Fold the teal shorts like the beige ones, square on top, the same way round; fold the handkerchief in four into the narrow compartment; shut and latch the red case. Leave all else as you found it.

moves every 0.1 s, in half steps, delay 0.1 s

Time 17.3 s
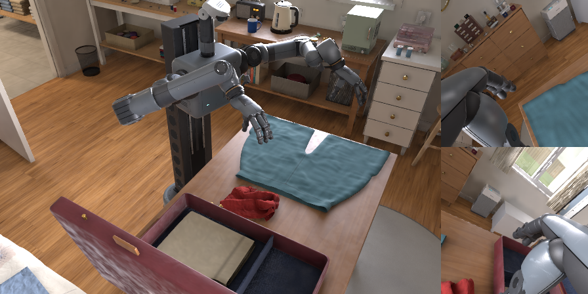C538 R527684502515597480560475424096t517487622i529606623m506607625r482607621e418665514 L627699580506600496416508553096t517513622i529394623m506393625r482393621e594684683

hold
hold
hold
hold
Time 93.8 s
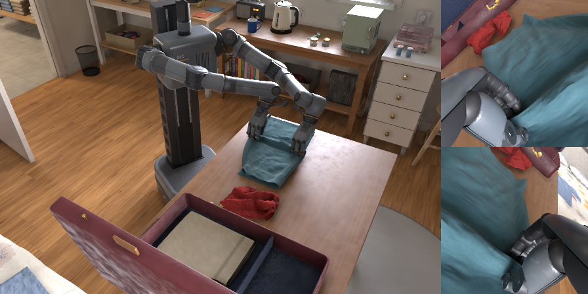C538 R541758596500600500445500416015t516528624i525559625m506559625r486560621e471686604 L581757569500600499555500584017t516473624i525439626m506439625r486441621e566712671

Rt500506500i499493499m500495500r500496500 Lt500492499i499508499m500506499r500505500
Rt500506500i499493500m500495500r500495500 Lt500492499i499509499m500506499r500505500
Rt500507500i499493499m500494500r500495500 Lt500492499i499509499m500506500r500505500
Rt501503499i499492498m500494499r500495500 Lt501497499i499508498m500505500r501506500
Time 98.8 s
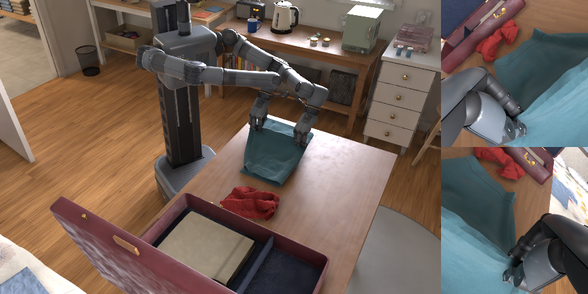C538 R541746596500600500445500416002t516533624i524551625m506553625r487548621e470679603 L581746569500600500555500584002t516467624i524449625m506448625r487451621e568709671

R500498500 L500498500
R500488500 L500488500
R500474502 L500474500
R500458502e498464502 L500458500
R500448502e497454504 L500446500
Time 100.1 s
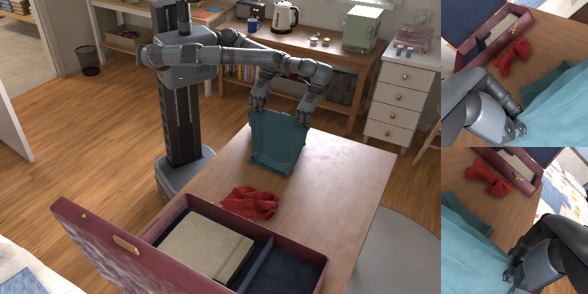C538 R541720596500600500445500416002t516533624i524551625m506553625r487548621e468658606 L582719569500600500555500584002t516467624i524449625m506448625r487451621e570697668

R494440501500496500500e488458510 L496440501500498500500
R492440500e485458511 L495440503500498500500
R490442500500498500500e485458511 L493440503500498500500
R490446500500496500500e484462509 L493444505500496500500
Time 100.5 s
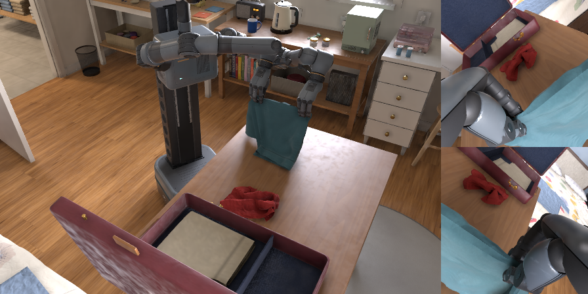C538 R540705596500600499447499415002t516534624i524551625m506553625r487548621e465647609 L581705570500600500553500585002t516467624i524449625m506448625r487451621e570690666

R488450500500492500500e480464506 L493450507500492500500
R484454497502488500500e474460505 L492454509500488500500
R479456492500484500500 L489458512500484500500
R474458489500480500500 L487458516498480498500
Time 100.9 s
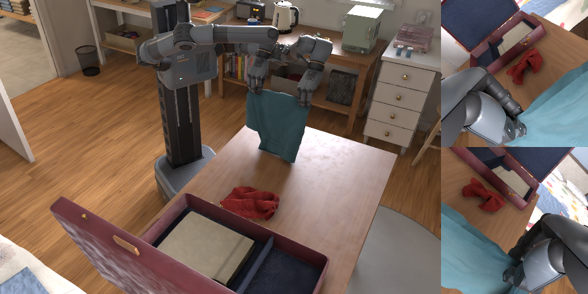C538 R537695595500600500453500412002t516534624i524551625m506553626r487548621e459638609 L579694572500600500547500588002t516467624i524449625m506448625r487451621e571687668

R470460488500480500500 L484460519500480498500
R466462485500480500500 L483464521500480500500
R465468483500478500500 L482468521500478502500
R465470483500478500500 L480470520500478500500e511488527
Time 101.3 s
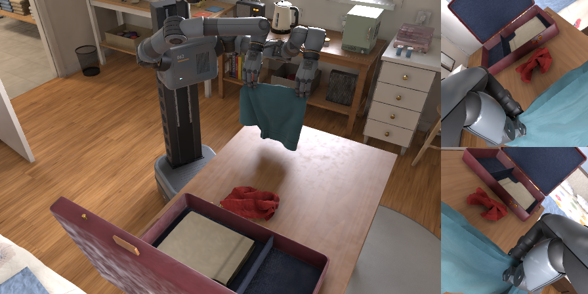C538 R530687592500600500467500406002t516534624i524552625m506553626r487548621e449632605 L576686576500600499533500594002t516467624i524449625m506448625r487451621e573686673

R464472485500480500500 L478472520500480500500e510486522
R464476485500480500500 L474474519500480500500e506496520
R464478485500478500500 L472478519500480500500
R462478484500478500500 L470478518500480500500
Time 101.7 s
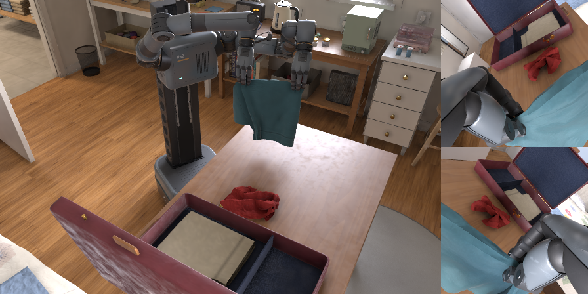C538 R523681589500600499483499401002t517534624i524552625m506553626r487548621e437629601 L570681580500600499517501598002t515467624i524449625m506448625r487451621e575685677

R460478484500480500500 L465480520500480500500
R460482486500480500500 L463480521500478500500
R460484486500480500500 L463482521500478500500
R460484484500480500500 L463484521500480500500
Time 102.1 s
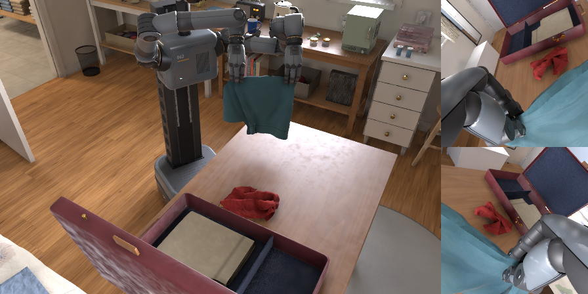C538 R515677586500600499499499400002t517534624i524552625m506553626r487548621e424627597 L563677585500600499501501600002t515467624i524449625m506448625r487451621e576683680

R462484484502480500500 L461486521502480500500t507462483
R462488484502478500500 L460488518500480500500
R464490485500478500500 L460490518500480500500
R466490485500480500500 L462490519500480500500
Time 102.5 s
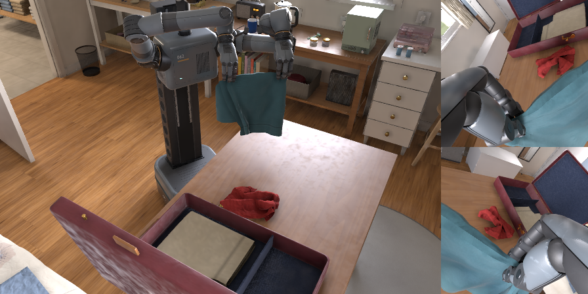C538 R506674582500600500515500401002t517534624i524552625m506553626r487548621e412629594 L554674589500600499486501599002t514467624i524449625m506448625r487451621e576682680

R469490483500480500500 L461490521500480500500
R469492483500480500500 L462492519500480500500e498482498
R469492483500480500500 L460492516502480500500e500470502
R470492486500478500500 L460492518502480500500e498462502
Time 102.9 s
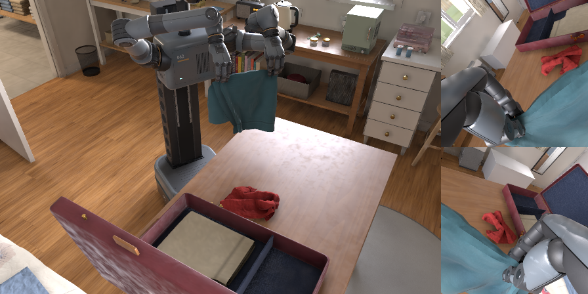C538 R501673579500600500528500404002t517534624i524552625m506553626r487548621e404631593 L547673592501600499473501596002t514467624i524449625m506448625r487451621e576680680

R470494486500478500500 L458492518500480500500e497460504
R470496486500480500500 L458494518500478500500e497458505
R473496484500480500500 L458494516500478500500e494456501
R475496485500480500500 L460496514500480500500e492460498
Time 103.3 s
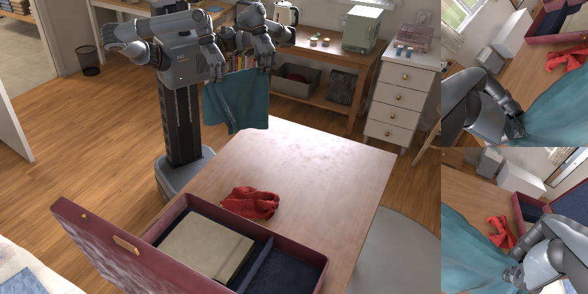C538 R493672576500600499544500410002t517534624i524552625m506553626r487547621e392636592 L537672597501600499455501590002t514467624i524449625m506448625r487451621e575669681

R480496488500484500500 L467498514500484500500e493468496
R487498491500488500500 L476498509500490502500e494476499
R495500497 L487498505500496502500
R498500500 L497498504500498500500
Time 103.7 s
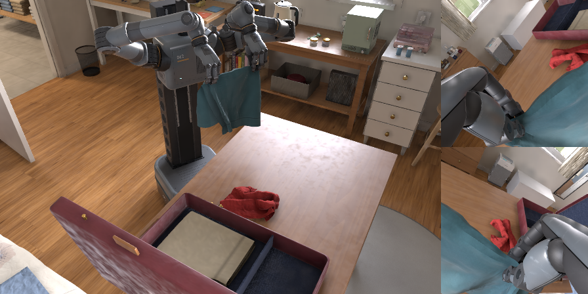C538 R489671573500600499554500416002t517534624i524552625m506553626r487547621e387638592 L530671599500600499446501584002t513467624i524449625m506448625r487451621e574664681

hold
hold
L500500500
hold
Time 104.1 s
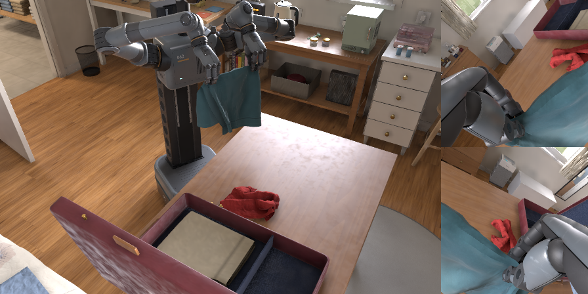C538 R489671573500600499554500416002t517534624i524552625m506553626r487547621e387638592 L530671599501600499446501584002t513467624i524449625m506448625r487451621e574664680

hold
hold
hold
hold
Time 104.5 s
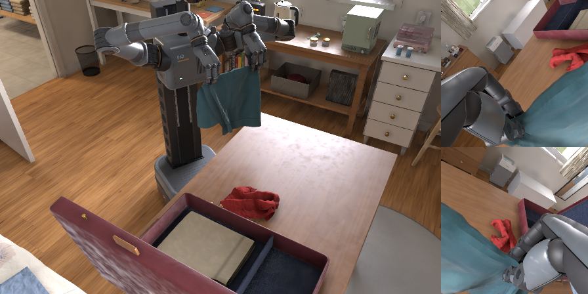C538 R490671573500600499554500416002t517534624i524552625m506553626r487547621e387638592 L530671599500600499446501584002t513467624i524449625m506448625r487451621e574664680

hold
hold
hold
hold
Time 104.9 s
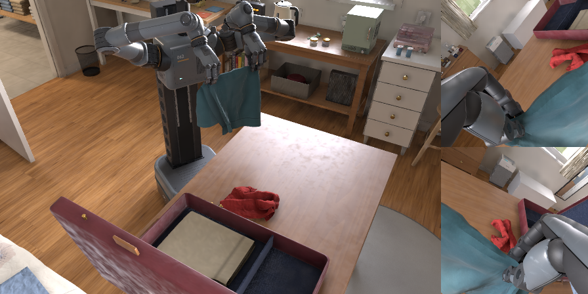C538 R490671573500600499554500416002t517534624i524552625m506553626r487547621e387638592 L530671599500600499446501584002t513467624i524449625m506448625r487451621e574664680

hold
hold
hold
hold
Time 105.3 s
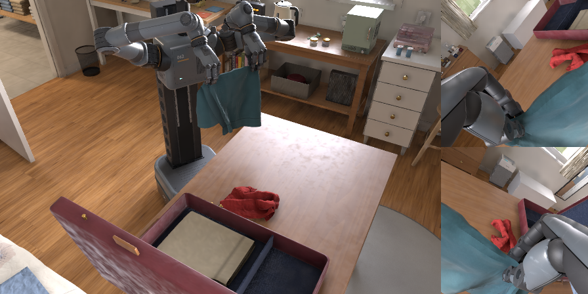C538 R490671573500600499554500416002t517534624i524552625m506553626r487547621e387638592 L530671599500600499446501584002t513467624i524449625m506448625r487451621e574664680

hold
hold
hold
hold
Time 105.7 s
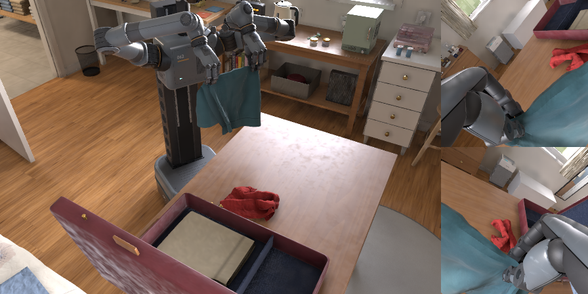C538 R490671573500600499554500416002t517534624i524552625m506553626r487547621e387638592 L530671599500600499446501584002t513467624i524449625m506448625r487451621e574664680

hold
hold
B500500495
B500500486
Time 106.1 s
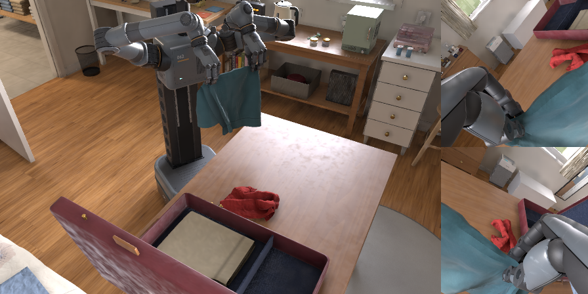C538 R489671573500600499554500416002t517534624i524552625m506553626r487547621e387638593 L530671599500600499446501584002t513467624i524449625m506448625r487451621e574664680

B500500474
R496498499 L496498499 B500500463
B500500455
R496498499 L496498499 B500500447
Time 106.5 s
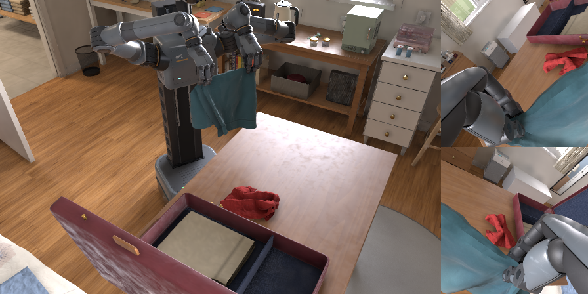C538 R482671571499600499548500412002t517534624i524552625m506553626r487547621e381638597 L524671594500600499452501587002t513467624i524449625m506448625r487451621e573664672

B500500441
B500500435
B500500429
R496500501 L498498500 B500500424
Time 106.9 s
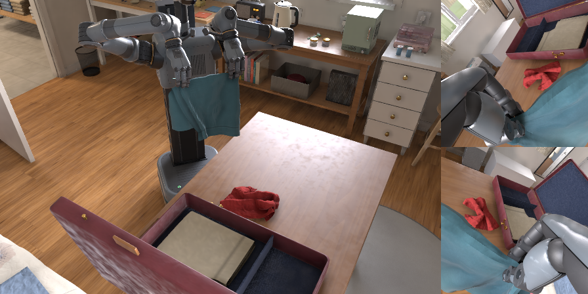C538 R456671566499600500529500404002t517534624i524552625m506553626r487547621e361638615 L502671581500600499470501595002t514467624i524449625m506448625r487451621e564664644

L498498500500502500500 B500500421
R498498502 B500500419
B500500418
B500500419
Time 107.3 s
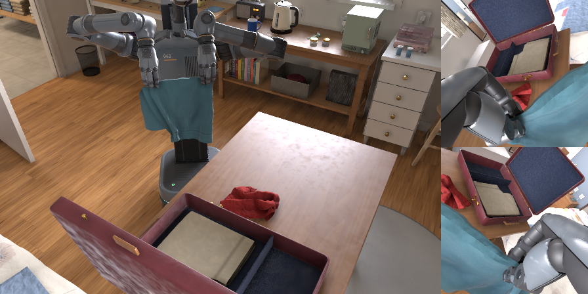C538 R425671568500600500506500400002t516534624i524552625m506553626r487547621e344638638 L474671571500600499494501600002t515467624i524449625m506448625r487451621e549664617

B500500421
B500500424
B500500429
B500500434
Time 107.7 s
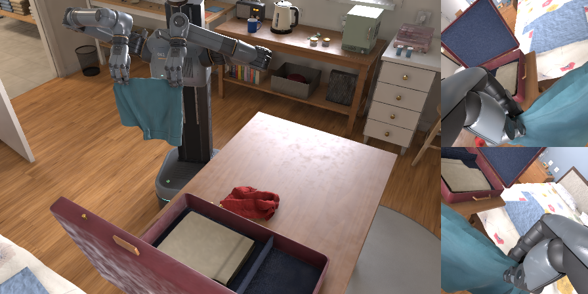C538 R397671577499600500482500402002t515534624i524551625m506553626r487548621e334638663 L444671568500600499518501598002t515467624i524449625m506448625r487451621e529664596

B500500441
B500500448
B500500456
R502498498 L504500501 B500500465
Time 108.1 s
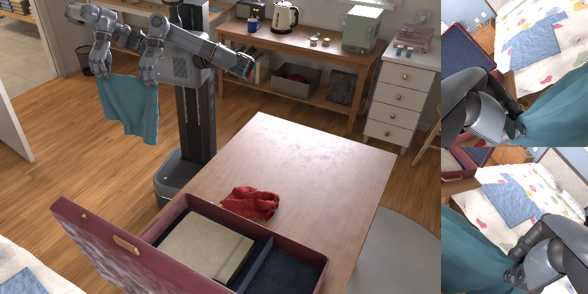C538 R378671587499600500466500406002t515534624i524551625m506553626r487548621e331638682 L423671571500600499535501594002t516467624i524449625m506448625r487451621e512664584

B500500475
B500500485
R504500499 L504498499500498500500 B500500494
B504500499
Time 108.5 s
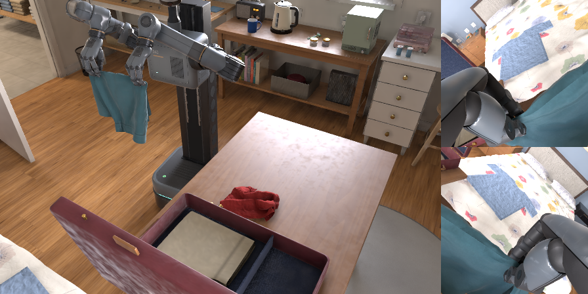C538 R371671592499600500460500409002t515534624i524551625m506553626r487548621e331638688 L415671573500600499541501591002t516467624i524449625m506448625r487451621e507664581

B510500501
B517500501
B524500500
R496500497 B531500500
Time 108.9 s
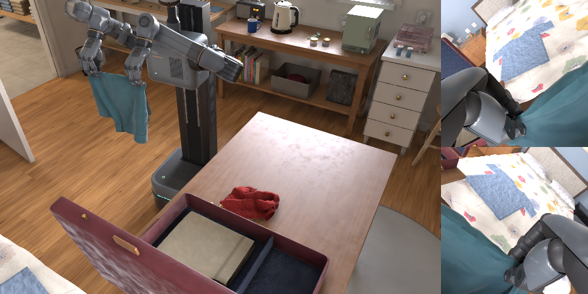C538 R369671588499600500459499409002t515534624i524551625m506553626r487548621e328638682 L413671568500600499540501592002t516467624i524449625m506448625r487451621e504664575

B537500500
B543500500
B548500500
B553500500
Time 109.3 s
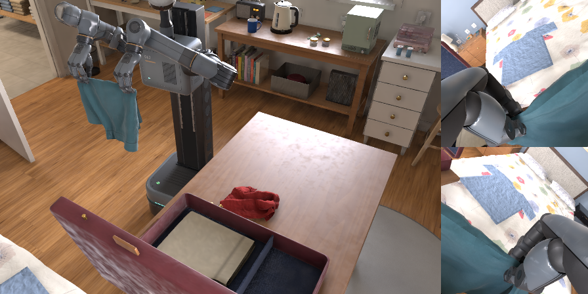C538 R362671575499600500459499409002t515534624i524551625m506553626r487548621e322638670 L407671555500600499540501592002t516467624i524449625m506448625r487451621e498664563

B558500500
B562500500
B565500501
B568500501
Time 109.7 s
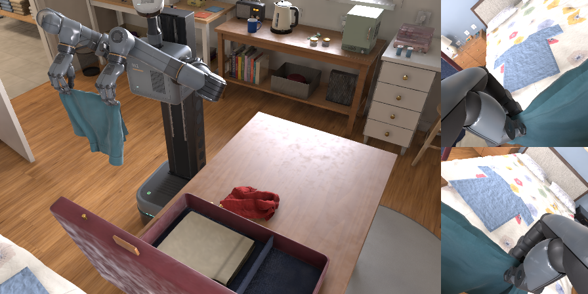C538 R351671552499600500459500409002t515534624i524551625m506553626r487548621e311638648 L395671533500600499540501592002t516467624i524449625m506448625r487451621e487664541

B570500501
B571500500
B572500500
B572500500
